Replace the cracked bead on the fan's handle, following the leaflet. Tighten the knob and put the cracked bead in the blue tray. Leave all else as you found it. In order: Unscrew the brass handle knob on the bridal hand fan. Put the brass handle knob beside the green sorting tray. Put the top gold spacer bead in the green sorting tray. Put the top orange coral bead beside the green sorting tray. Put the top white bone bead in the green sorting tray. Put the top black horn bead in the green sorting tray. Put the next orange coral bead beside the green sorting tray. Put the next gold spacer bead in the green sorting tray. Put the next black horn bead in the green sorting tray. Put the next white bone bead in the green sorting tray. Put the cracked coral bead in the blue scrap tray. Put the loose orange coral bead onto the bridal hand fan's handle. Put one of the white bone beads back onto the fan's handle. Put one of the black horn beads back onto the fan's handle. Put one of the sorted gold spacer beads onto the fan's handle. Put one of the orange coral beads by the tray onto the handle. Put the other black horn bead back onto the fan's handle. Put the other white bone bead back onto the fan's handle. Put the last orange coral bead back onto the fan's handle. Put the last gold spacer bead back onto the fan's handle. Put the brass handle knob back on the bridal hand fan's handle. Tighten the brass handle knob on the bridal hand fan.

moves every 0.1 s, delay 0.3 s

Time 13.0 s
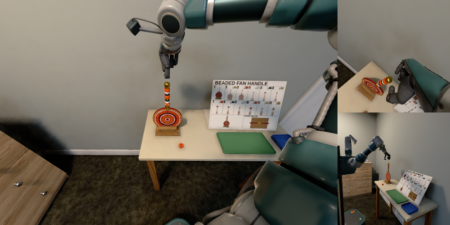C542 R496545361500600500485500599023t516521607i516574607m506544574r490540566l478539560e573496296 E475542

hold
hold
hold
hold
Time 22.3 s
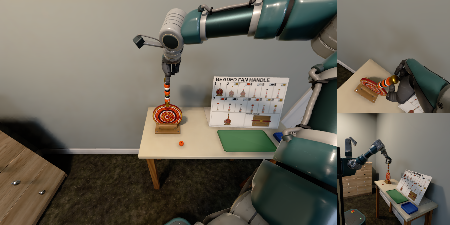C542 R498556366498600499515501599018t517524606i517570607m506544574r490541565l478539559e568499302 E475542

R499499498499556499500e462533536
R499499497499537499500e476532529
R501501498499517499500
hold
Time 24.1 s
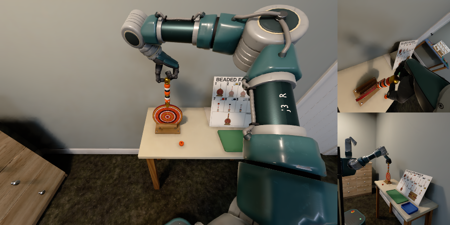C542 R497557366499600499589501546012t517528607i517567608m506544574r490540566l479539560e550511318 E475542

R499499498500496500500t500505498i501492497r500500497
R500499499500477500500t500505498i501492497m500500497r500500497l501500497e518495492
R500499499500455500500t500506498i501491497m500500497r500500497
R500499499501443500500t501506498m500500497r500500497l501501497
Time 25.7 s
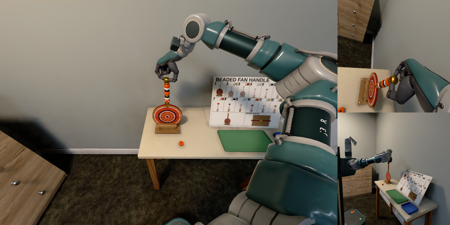C542 R497557367501600500406501535012t519527607i517564608m506544563r490542557l478541551e582531314 E475542

R498501499499441500500
R499502500499440500500e441493522
R499501499499440499500
R499501499499451499500
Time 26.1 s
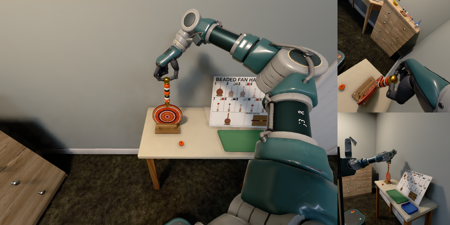C542 R497556367500600500409500458012t519528607i518564608m506545562r490542556l478542551e567527321 E475542

R499501499498473499500t498507497
R500501499499491499500
hold
hold
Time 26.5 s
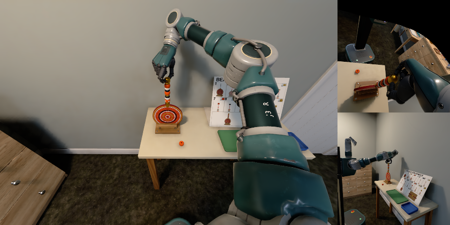C542 R497556367499600500453499412011t519529606i517565608m506545562r490542556l478542551e549526326 E475542

R499500499500500500500
hold
hold
hold
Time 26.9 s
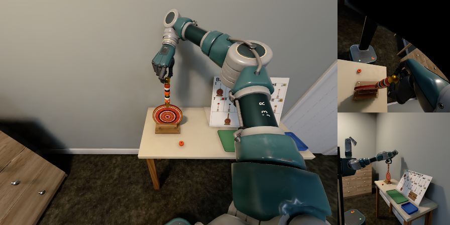C542 R496556367499600500454499411011t518529606i517565608m506545562r490542556l478542551e548526326 E475542

R500500499500501499500t499504498i501494498
R500501499499506498500t500501500i500499500
R500501500499525498500t500499500i500501500
R500500500500545499500t500498500i500502500
R501499499500557500500t500497500i500502500
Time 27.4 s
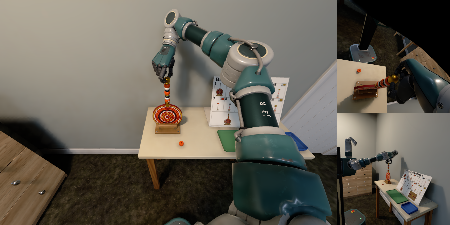C542 R496556367499600500452500412011t518529606i517565608m506545562r490542556l478542551e549526326 E475542

R502498498500560500500t500497500i500502500
R501498497500560501500t499497500i499503500
R499498497500560501500m500499505r500498503l500499503
R499498497500557501500m500498507r500498506
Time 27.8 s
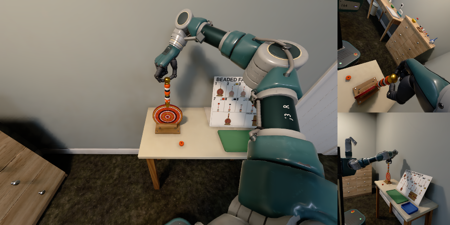C542 R497557367501600500407501464016t518526606i517568608m506545562r490542556l478542551e569525319 E475542

R499498497500554501500m500498507r500498506l501498506
R500499497501552501500m500500506r500500503
R499499497501550500500m500500504r500500502l501499504
R499499497500550500500m500500503r500500502
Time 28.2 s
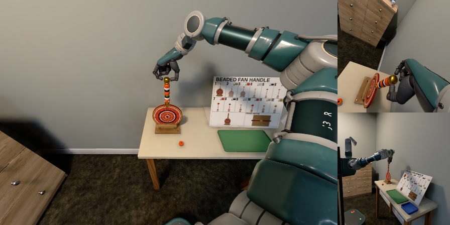C542 R497557367500600499409501542018t517524606i517570608m506543569r490540561l478540555e582520308 E475542

R499499498500551500500m500500502l500500502
R500500498500552499500r500500502
R500500498500555499500r500500502e463475503
R500499498500558499500e463494518
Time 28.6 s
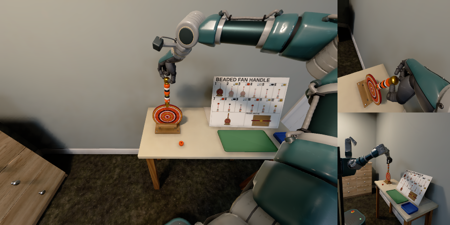C542 R497557367499600499458500591018t517524606i517570608m506543573r490540564l479539559e579506301 E475542

R500500499500560499500e461509530
R500500498500560499500e456511530
R499500497499558499500e455513528
R498499497499555499500e461530533
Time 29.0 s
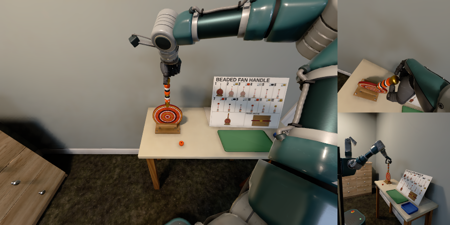C542 R497557367499600500535501594018t517524606i517570608m506544574r490540566l478539560e564501306 E475542

R499500497499538499500e475533529
R501502498499518499500
hold
hold
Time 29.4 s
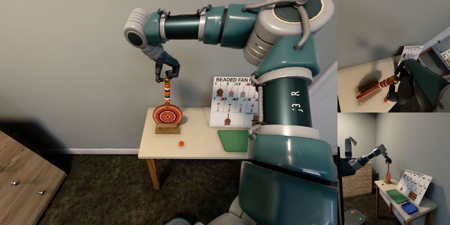C542 R497557366499600500588501548018t517524606i517570608m506544574r490540566l478539560e550510318 E475542

hold
hold
R500500499499499499500t501504501i501495500
hold
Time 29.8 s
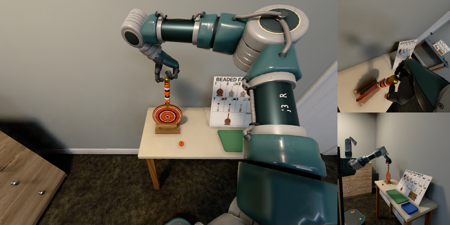C542 R497557366499600500589501545018t517524606i517570608m506544574r490540566l478539560e549511319 E475542

R499499498500499500500t501504500i501495500
R499499498i500500499
Rt499499499i500497499
Rt500501498i501494497m500500498r500500498l501500498
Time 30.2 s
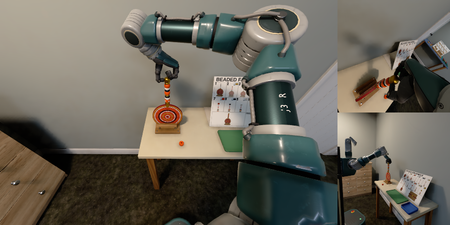C542 R497557366500600499589500546013t518528607i518567608m506544574r490540566l478539560e549511318 E475542

Rt500504498i501491497m500500497r500500497
R499499498500496500500t500506498m500500497l501500497
R499499498500477500500t500507498i501491497m500500497r500500497e517494492
R499499499500455500500m500500497r500500497l501500497
R500499499501442500500m500500497
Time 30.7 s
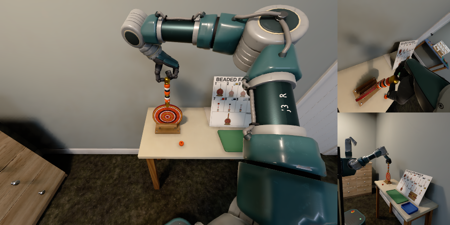C542 R497557366500600499589501546012t518528606i517565608m506544572r490540564l479539558e550511318 E475542

R500499499501440500500m500500497r500500497l500500498
R499499499501440500500m500500497l500500498e552526491
R499499500501440500500m500500497r500501497l500500498
R499499500501441501500
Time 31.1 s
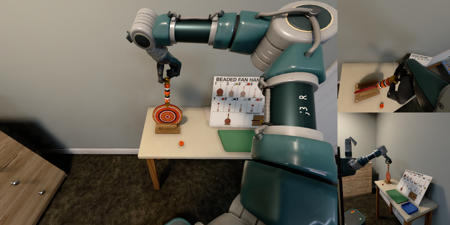C542 R498557366500600499546501589012t517528606i517565608m506544568r490540561l479539555e567512314 E475542

R499499500501443501500m500501498r500501498l500501498e531530494
R499499500500445500500
R499500501500446500500e509523503
R499500501500446501500m500501499r500502499l500501499
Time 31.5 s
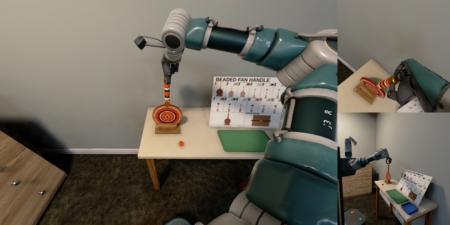C542 R497557367500600499466501594012t517528606i517565608m506544565r490541558l479539553e582524311 E475542

R499500501500446501500
R498501501500445500500
R498501500500444500500e470494517
R498501500499443500500e460487518
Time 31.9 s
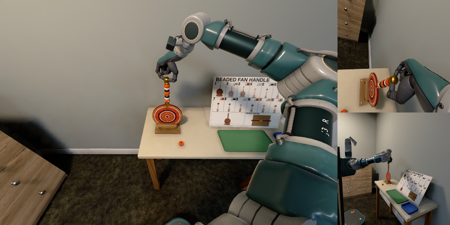C542 R497556367500600499410501544013t518528607i517565608m506545563r490542556l478541551e582530313 E475542

R498501500499442500500
R498501500499441500500e442493521
R499501499499440500500
R499501499499451500500
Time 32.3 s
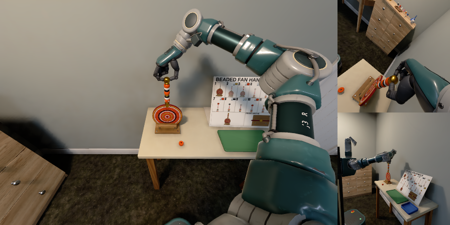C542 R497556367500600500405500468013t519528607i517565608m506546563r490543556l478541551e567527321 E475542

R499501499499472499500
hold
hold
hold
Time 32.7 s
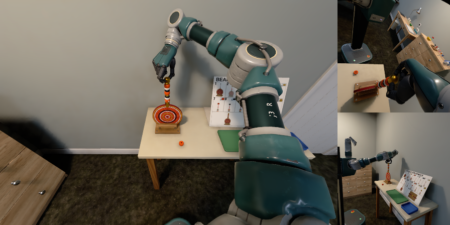C542 R496556367498600500451499413012t519528606i517565608m506546563r490543556l478541551e549526326 E475542

R500499498500500500500
hold
hold
hold
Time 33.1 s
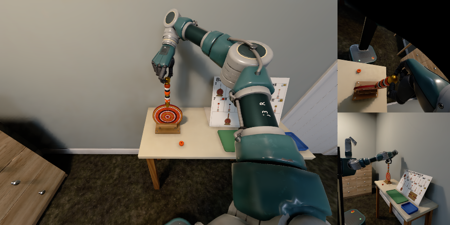C542 R496556367498600500454499411012t518528606i517565608m506546563r490543556l478541551e549526326 E475542

R499499498500500500500
hold
hold
hold
R500500499500501499500t499505498i501493497
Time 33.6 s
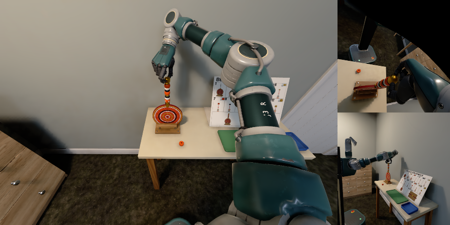C542 R496556366498600500455499411012t518528606i517565608m506546563r490543556l478541551e549526326 E475542

R500500499500506498500t500502499i501498499
R501501499500525498500t500499500i500501500
R501501500500545499500t500498500
R501500499500557500500t500497500i500502500
R501498498501559501500t500497500i500502500
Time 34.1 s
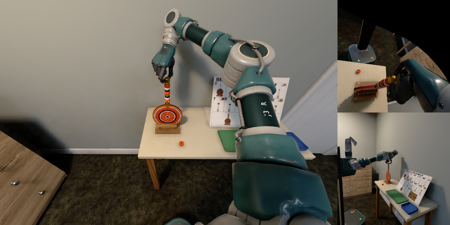C542 R497556367500600500443500418013t518528606i518566608m506546563r490543556l478541551e553526325 E475542

R500498498501560501500t500497500i499504500
R500498498501559501500m500499502r500499502l500499501
R499498498501556501500m500499505r500498503l501498502
R499498498501553501500t499500500m500500506r500498506l501499505
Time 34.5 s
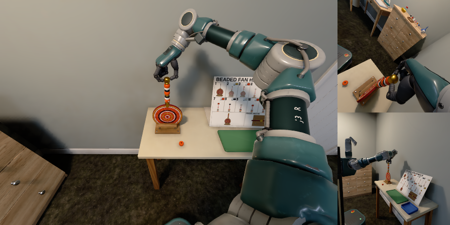C542 R497557367501600500401501485018t518525606i517569608m506546563r490543556l478541551e574524316 E475542

R499499497501551501500m500500506r500500504
R499499497501550501500i500499499m500499505r500500503l500500503
R499499497501550500500m500499504r500500502l500500503
R499499498500550500500m500499503
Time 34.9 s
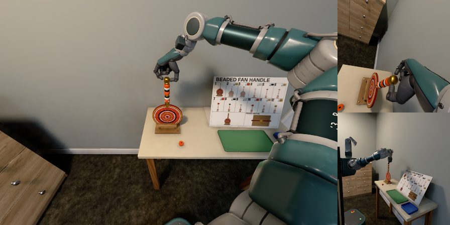C542 R497557367500600499418501557019t517524606i517571608m506545569r490541561l479540555e583517306 E475542

R499499498500552500500m500500502r500500502
R500499498500555499500r500500502l500500502e464476503
R500499498500558499500e463494518
R500500498500560499500r500500502e461509530
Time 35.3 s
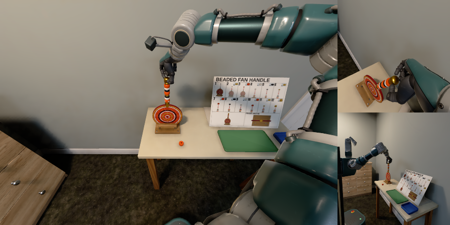C542 R497557367499600499475501597018t517524606i517570607m506543574r490541563l479540558e575503301 E475542

R500500499500560499500e456511530
R499500498499558499500e454512527
R498500497499554499500e460528532
R498500496499538499500e475531528
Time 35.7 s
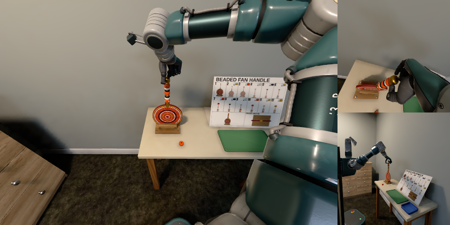C542 R498556366499600500554500584018t517524606i517570607m506544574r490541566l478539559e560503309 E475542

R500502498499518499500e490521516
hold
R500499497
hold
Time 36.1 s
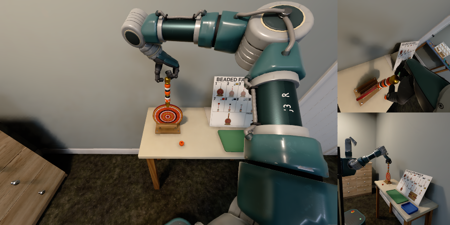C542 R497557366500600500589500545018t517524606i517570607m506544574r490541566l478539559e550511318 E475542

hold
R499500499500499500500t500504500i500496500
Rt500505500
R500499498500499500500i500495500
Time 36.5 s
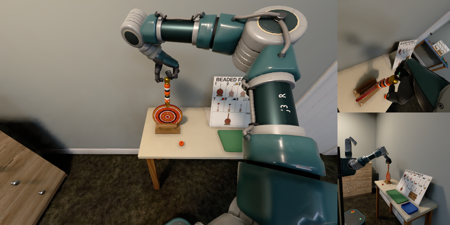C542 R497557366500600500589500545018t517524606i517570607m506544574r490541566l478539559e549512319 E475542

Ri500500501
Rt500502500i500501500
Rt500498499i500498499
Rt500501499i501494498m500500498r500500498l501500498
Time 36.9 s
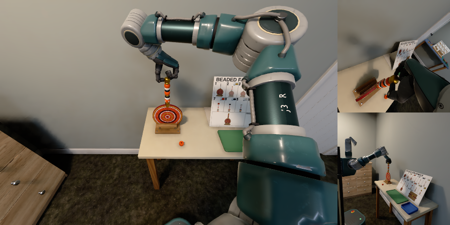C542 R497556366500600500589500546012t517528606i517567608m506544574r490541566l478539559e550512319 E475542

R500500499500496500500t500504498i501491497m500500497r500500497
R499499499500477500500t501505498m500500497l501500497e517493492
R499499499500455500500t501507498i502492497m500500497r500500497
R499498499501443500500m500500497r500500497l500500498
R499499499500441501500i502491497m500500497l500500498
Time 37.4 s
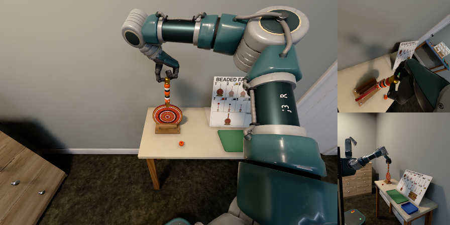C542 R498557366500600499583501556011t517529606i518565607m506544571r491540563l479540557e552511317 E475542

R499499499500441501500i501491496m500500497r499500497l500500498e552526490
R499499500501440500500m500500497l500501498
R499499500501441500500m500500497r500501497l500501498
R499499500501443500500e529530495
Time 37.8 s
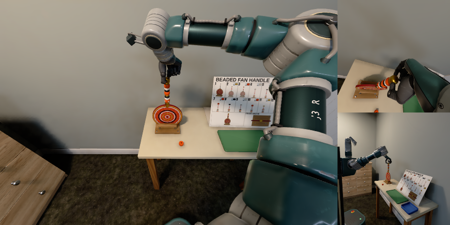C542 R497557366499600499517501599010t517529606i518565608m506544568r490540560l479540555e571515313 E475542

R499499500501445500500m500501498r500501498l500501498
R499500500501446500500
R498500500500446500500e499518508
R498500500500446500500m500500499r500501499
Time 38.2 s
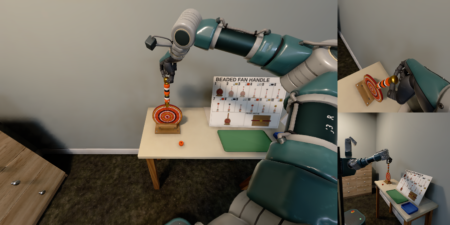C542 R497556367500600499440501580011t518529606i518564608m506544564r490541558l478541552e583526311 E475542

R498501500500445500500
R498502499499444500500e470491516
R498502499499443500500e460485518
R498501499499442500500
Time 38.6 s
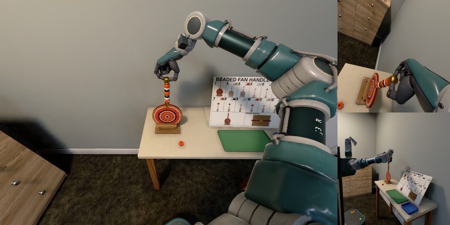C542 R497556367501600500401501517011t519528607i518564608m506545563r490542556l478541551e580531315 E475542

R498502498499441500500e443493521
R498501498499440499500
R498501497499450499500
R499501498499472499500
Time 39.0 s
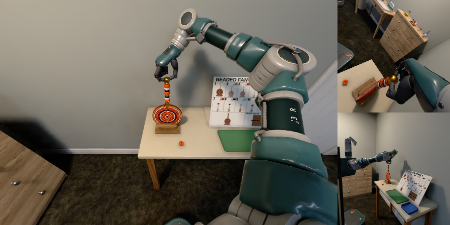C542 R496556367499600500419499441011t520529606i518564608m506545563r490542556l478541551e562527322 E475542

R499501498499490499500t497507497r499501499
hold
hold
R499500499500500500500
